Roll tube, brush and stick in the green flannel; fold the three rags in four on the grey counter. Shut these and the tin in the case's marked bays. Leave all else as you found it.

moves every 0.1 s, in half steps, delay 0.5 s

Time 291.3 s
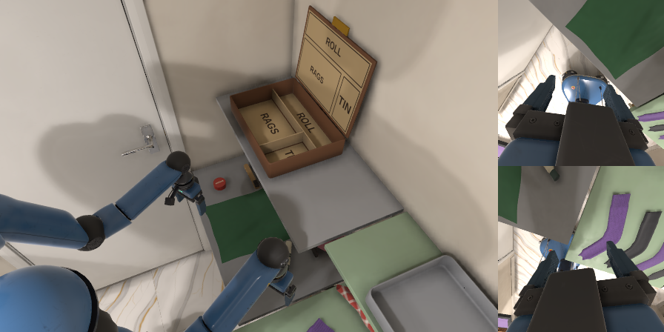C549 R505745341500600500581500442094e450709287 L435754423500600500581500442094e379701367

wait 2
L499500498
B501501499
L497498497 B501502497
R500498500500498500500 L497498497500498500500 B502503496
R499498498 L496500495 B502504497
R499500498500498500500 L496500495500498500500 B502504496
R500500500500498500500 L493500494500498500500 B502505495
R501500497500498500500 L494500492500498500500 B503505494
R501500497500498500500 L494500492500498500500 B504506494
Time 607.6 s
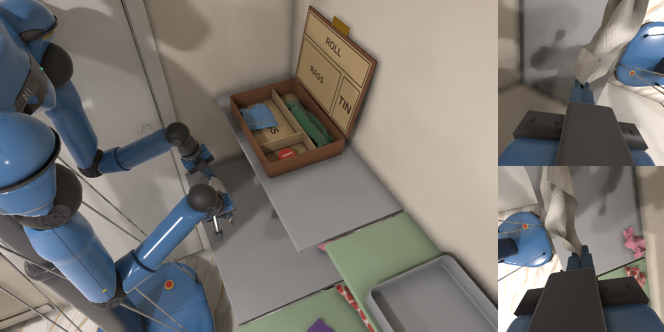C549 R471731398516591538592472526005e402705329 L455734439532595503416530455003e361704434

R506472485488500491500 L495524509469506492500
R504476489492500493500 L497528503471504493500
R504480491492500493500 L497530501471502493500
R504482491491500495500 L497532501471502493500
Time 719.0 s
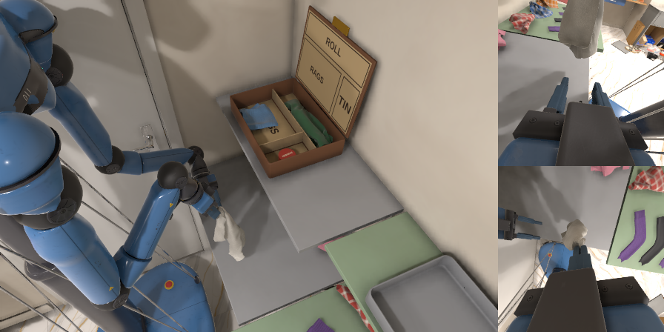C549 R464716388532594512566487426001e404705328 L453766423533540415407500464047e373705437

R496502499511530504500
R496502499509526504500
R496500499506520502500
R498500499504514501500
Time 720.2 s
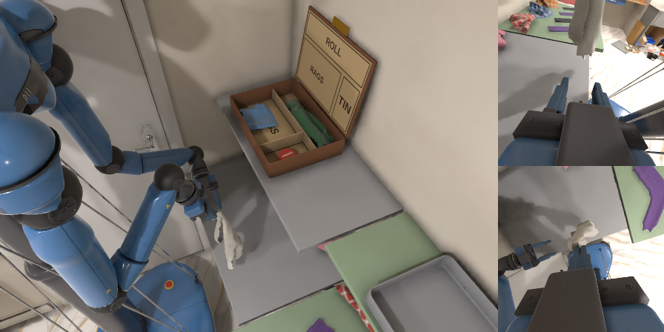C549 R462717388532594512520506402001e402704326 L453766423533540415407500464047e373705437

hold
hold
hold
hold
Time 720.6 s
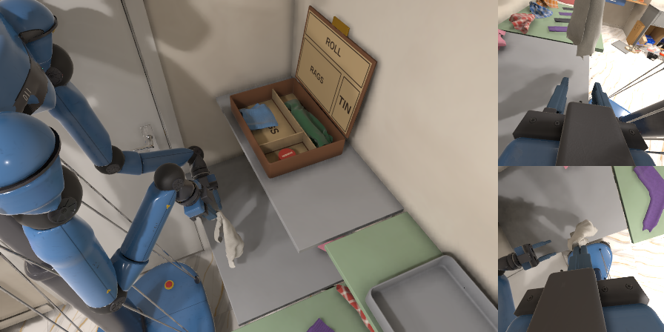C549 R462717388532594512520506402001e402704326 L453766423533540415407500464047e373705437

hold
hold
hold
hold
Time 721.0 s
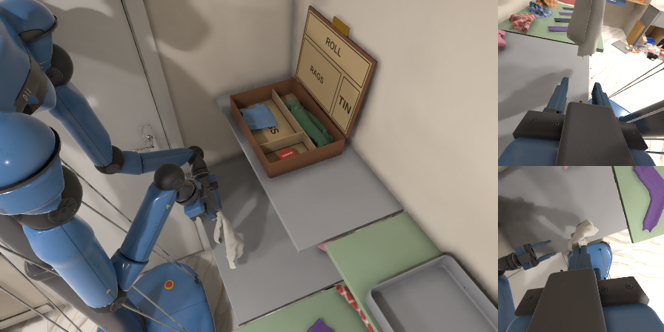C549 R462717388532594512520506402001e402704326 L453766423533540415407500464047e373705437

hold
L507490494498500499497
L513482488496500499500
L521476480494500498500
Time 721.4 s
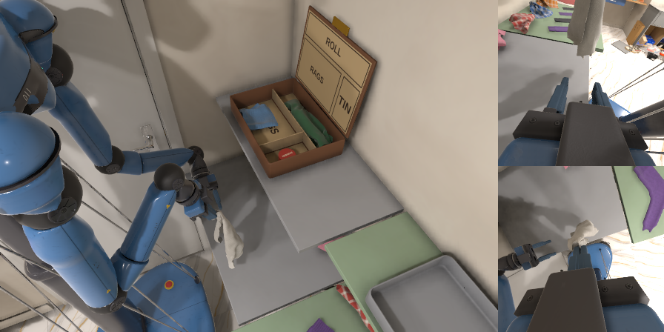C549 R462717388532594512520506402001e402704326 L453766423533540415407500464047e373705437

L527472476493500497500
L528472472493500497500
L526476472493498497497
L525482469493498497500
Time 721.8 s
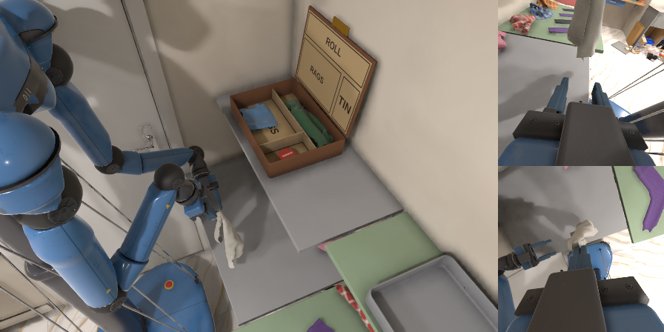C549 R462717388532594512520506402001e402704326 L454764423533539414407500464047e373705437

L521488467493500497500
L519494467494500498500
L520498465494500498500
L518500464
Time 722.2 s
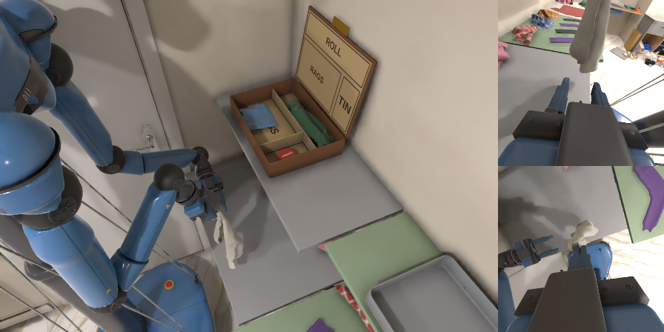C549 R462717388532594512520506402001e402704326 L460759417534534412407500464041e375705437

L518502464496500499500
L516504465
L514506469498500499500
L509504476
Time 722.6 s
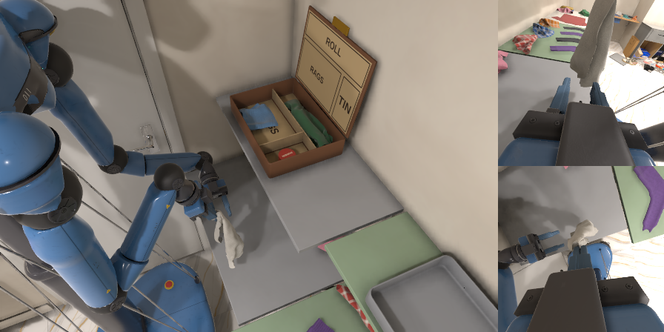C549 R462717388532594512520506402001e402704326 L465757410535529411407500464041e376704437

L506504485
L503504493
hold
hold
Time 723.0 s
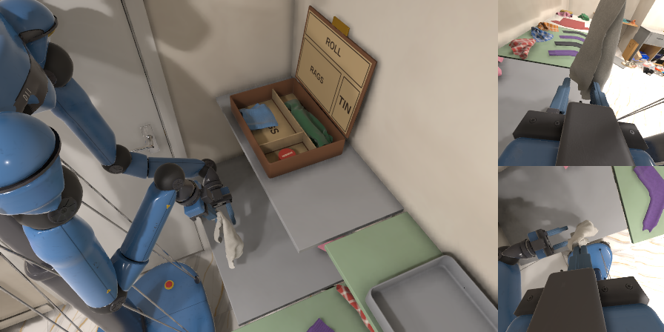C549 R462717388532594512520506402001e402704326 L469757402535527410407500464041e379704437

hold
hold
hold
hold
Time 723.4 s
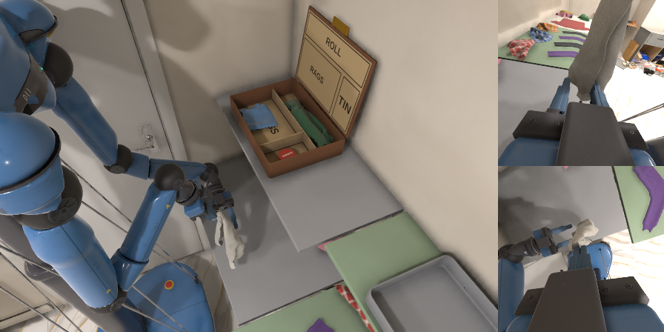C549 R462717388532594512520506402001e402704326 L470758399535527410407500464041e381704437

hold
L494498498498500499487
L491498496498500499475
L489500496
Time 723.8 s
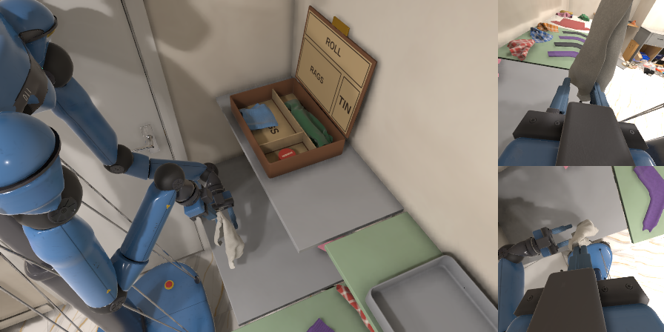C549 R462717388532594512520506402001e402704326 L470758399535527410407500464041e381704437

L490500494500500500460
L490500494
L491498496
L494500498
L498500499
hold
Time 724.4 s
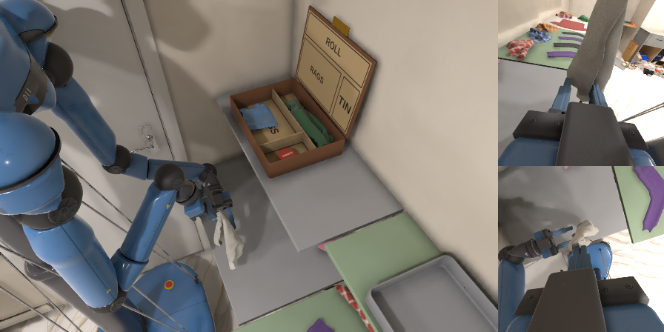C549 R462717388532594512520506402001e402704326 L468758398535526410407500464029e379704437

hold
hold
hold
hold
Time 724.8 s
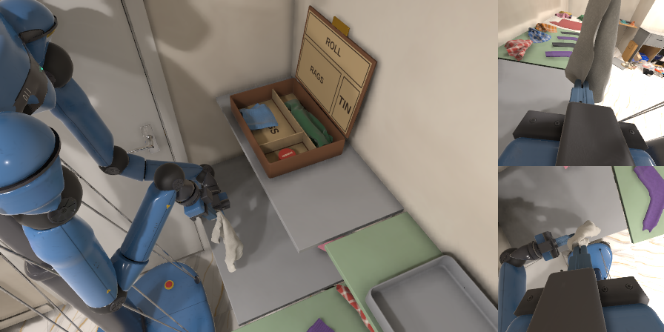C549 R462717388532594512520506402001e402704326 L467758397535526410407500464002e377704436

hold
hold
hold
R500502500498494499500 L496498509506498502500
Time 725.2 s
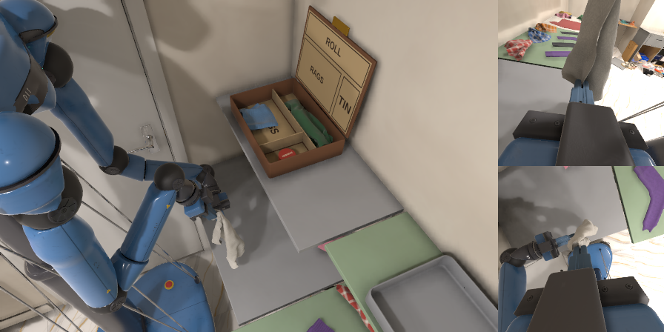C549 R462717388532594512520506402001e402704326 L467758397535526410407500464002e377704436

R503504499496486499500 L491494518511496504500
R504506495492478499500 L488490525516496504500
R504510495490472498500 L486488531519498505500
R506510496491468496500 L484486535521496506500
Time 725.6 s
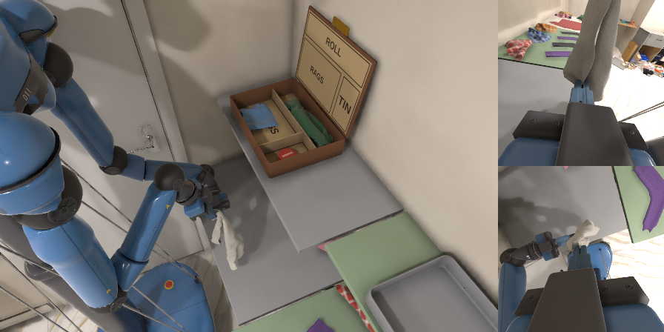C549 R462717388532594512520506402001e402704326 L467758397535526410407500464002e377704436

R508510497491468496500 L485486533521496506500
R506510496488470498500 L486486531521496506500
R505510498488470498500 L485486533521496506500
R504510500491468496500 L483486532521496506500
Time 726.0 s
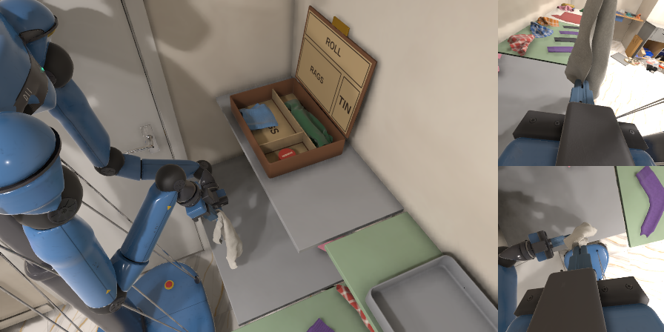C549 R462718387531594512530502405001e402704326 L465757401536533413408501462002e373705435

R504512500491468496500 L486484531523496507500
R504512500490468498500 L485484533525498508500
R504512500490468498500 L485482533526498506500
R504512500490468498500 L485482533524496505500
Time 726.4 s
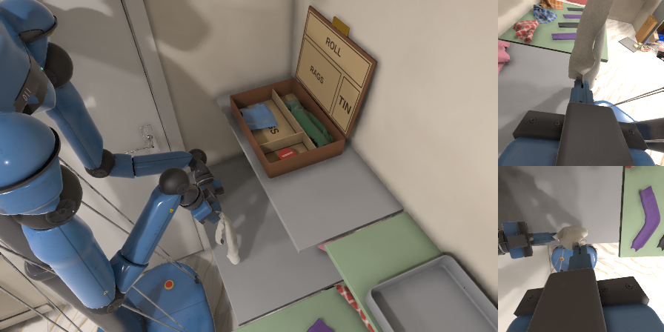C549 R464721386530594512552494415001e401704326 L462754408537549421409503460002e366705434

R504512500488468498500 L485480533524496505500
R504512501489470496500 L485480533525498508500
R504510501491470496500 L484480530525498508500
R504510501490468498500 L485480527526496506500
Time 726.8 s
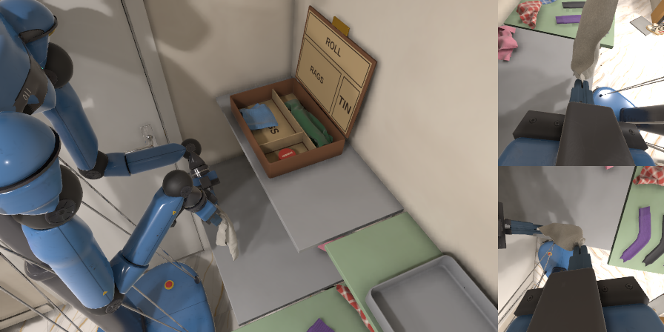C549 R465723386529595512571487431001e401704326 L458750416536564432409506458002e362705432

R502510501490468498500 L489480524526496506500
R502510501490468498500 L491480518526498506500
R502508501490468498500 L492480516526498506500
R502508501492468499500 L492482514526498504500
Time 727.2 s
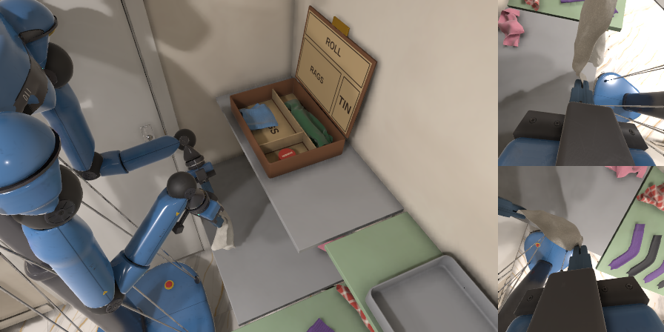C549 R466726387529595511585480451001e401704326 L455746423534577446410509457002e359704431

R502508501492468499500 L492482514526500504500
R500508500490468498500 L492482514526500504500
R500506500490470498500 L493480512526498504500
R500506500492470499500 L493480512526498504500
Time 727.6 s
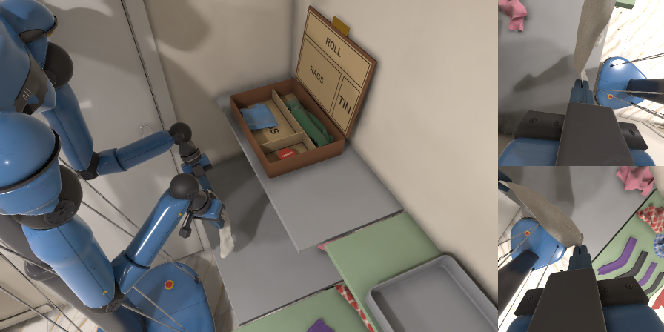C549 R466728387527596511594476475001e401704326 L452742428531587463411514457002e357704431

R502506501492468499500 L494480510526498504500
R500504500493470497500 L495484509524500505500
R500504500493476497500 L495486507522500504500
R500502500494482498500 L497490503516500504500
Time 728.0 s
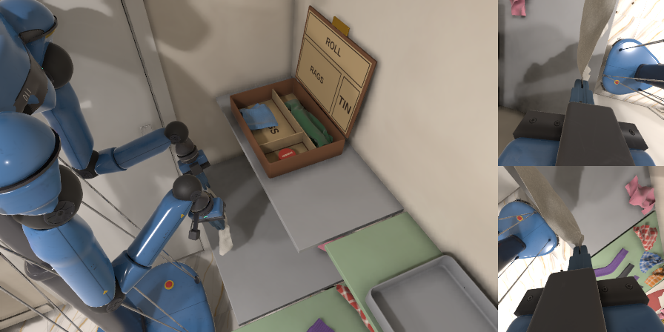C549 R467730387525596510597474500001e401704327 L450738432529594482411519460002e357704433

R500500500496488499500 L497492501510500502500
R500500500498494499500
hold
hold
